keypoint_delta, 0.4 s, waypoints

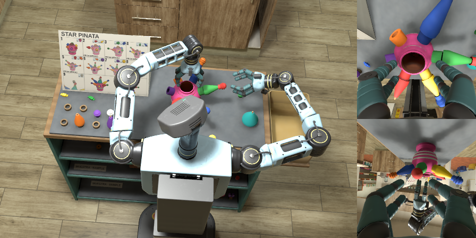R 314 1487 1111, -90 38 22, -19 9 -98, 47, tips 19 -32 131, 19 31 131, -19 32 131, -19 -31 132. L 107 1498 1120, -1 100 -7, 100 0 -4, 75, tips 18 45 131, 19 -45 131, -19 -46 131, -19 45 131. Base. Camera 2566, 3 85 52, 100 -4 0

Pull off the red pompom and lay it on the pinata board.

R500500500t500499500i500500500m500500500r500500500 L506492512517496524527496430t500500500i500500500m500500500r500501500 B500500500
